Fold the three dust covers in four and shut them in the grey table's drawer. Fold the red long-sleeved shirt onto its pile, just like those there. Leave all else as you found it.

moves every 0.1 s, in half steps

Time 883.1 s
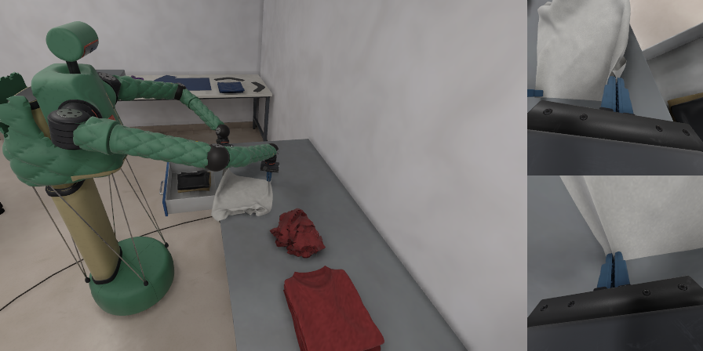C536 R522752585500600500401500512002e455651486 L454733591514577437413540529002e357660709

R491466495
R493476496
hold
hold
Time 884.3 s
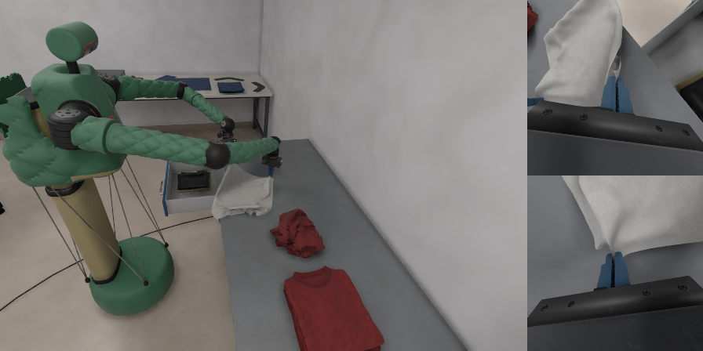C536 R525736577500600500406500534002e457641475 L458722592504579439428545553002e362656708

R512446465500528500500 L519450506507532490500e540478482
R512448462500528500500 L519450503508532488500e540484479
R512446462500528500500 L520452502509532490500e541486478
R509446460500530500500e502480489 L521452503509532490500
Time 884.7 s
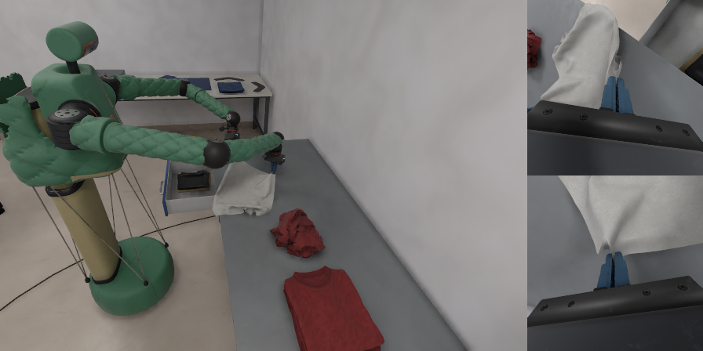C536 R527727571500600500413500550002e457635468 L462713593498581442443547567002e368650706

R508446461500530500500e502478491 L521450503507534490500
R509446463500528500500 L521450503507534490500
R509446463500528500500 L523450504507534490500
R506446463500528500500 L524452503507532490500
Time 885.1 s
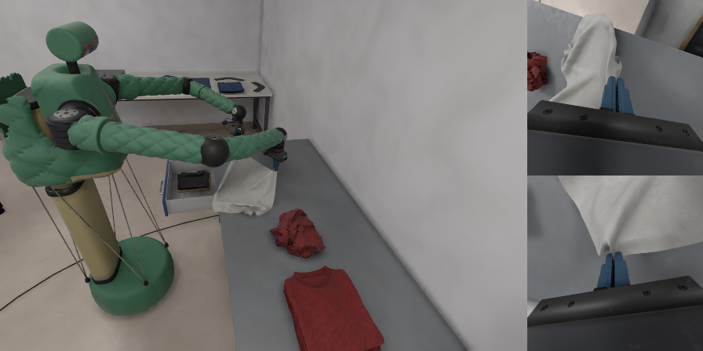C536 R529715562500600500427500569002e457628461 L467703594490585448467547582002e374646702

R508444461500530500500 L526450501508532488500
R505446461500530500500 L526452501508532488500
R505444461500530500500e500480492 L526450501508534488500
R505444464500528500500 L526452501507534490500
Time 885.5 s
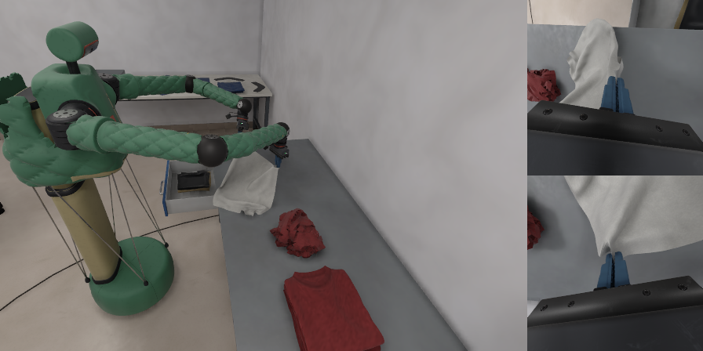C536 R531704555500600500444500583002e456622454 L473693595486588455491544589002e381641698

R504444466500528500500 L527450503508532488500
R504446463499530501500 L527454500509532490500
R502444464499530501500 L528452501508532488500
R502444464500530500500e497484492 L530450500507534490500
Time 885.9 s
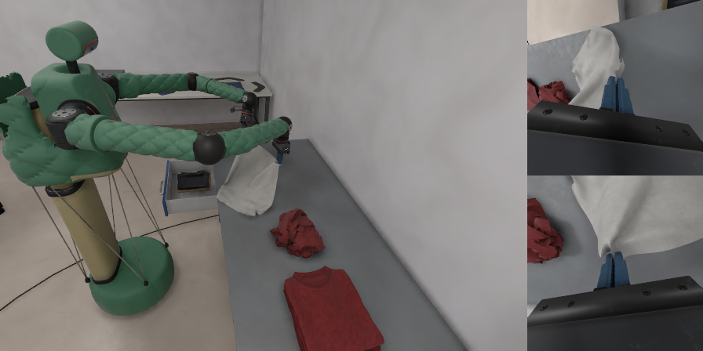C536 R532694548500600499462500592002e455617448 L479684596483591463515539591002e387636693

R502444464500530500500e497480492 L530452503507534490500e543472464
R501442466500528500500e497482495 L528452498508534488500
R501440466500530500500e497482495 L530450500508532488500
R498444466500528500500e497486495 L528454498508532488500
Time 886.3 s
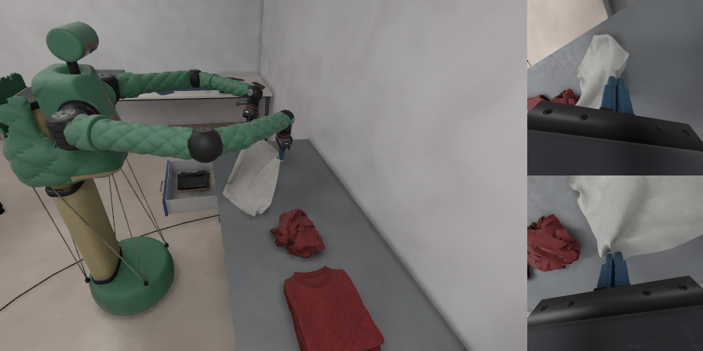C536 R533683541500600500482500598002e453610442 L486675596482594471539533586002e393629688

R498444469500528500500e499488499 L533452500508532488500
R498444469501530501500e499486499 L533452500508532488500
R498446472501530501500 L533452500507532490500
R497442470500528500500 L533454500507532490500
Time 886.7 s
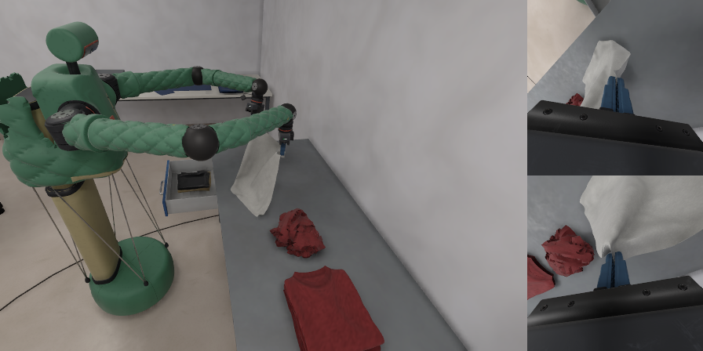C536 R533672535500600500503500600002e451605436 L493666596484597480560526576002e399622682

R496442472499528501500 L531454498508534488500
R496442472500530500500 L532452497508534488500
R494444473500530500500 L532452497508532488500
R496442472500530500500e499482504 L535452497508532488500
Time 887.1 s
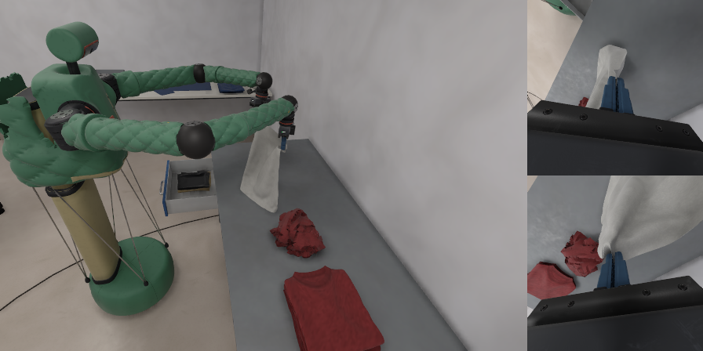C536 R533661529500600500523500597002e449600431 L500657596488599488578517560002e404617676

R496442472499530501500e499480507 L535452497508532488500
R496440475499530499500e499480507 L534454495507534490500
R493444478500528500500e499484507 L534454495505534488500
R493442478500528500500 L534456495508532488500
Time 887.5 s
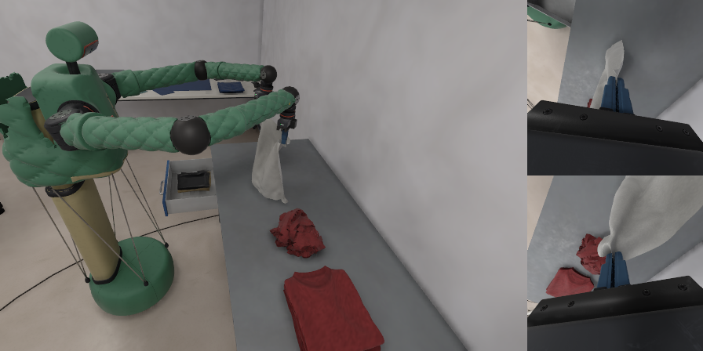C536 R532650523500600500543500590002e447594428 L508648594493600495591508541002e408610670

R493444478500528500500 L534454498508530488500
R493452483500524500500 L528460496505526491500
R492466488500518500500 L520470499504520493500
R496482496 L508484500
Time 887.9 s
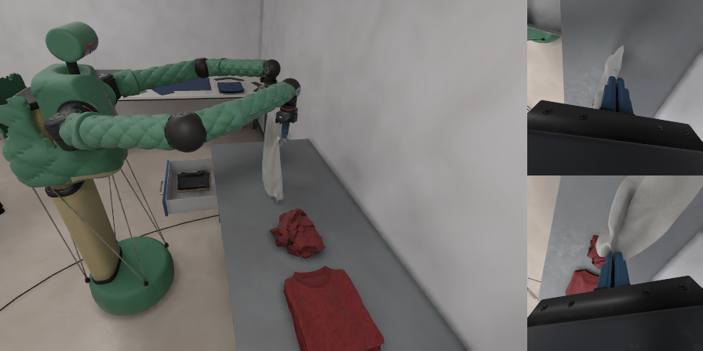C536 R532641519500600500558500582002e445590425 L514640593499600500597501524002e411606665

R497490500 L501492501500504497500
L497498503
hold
hold
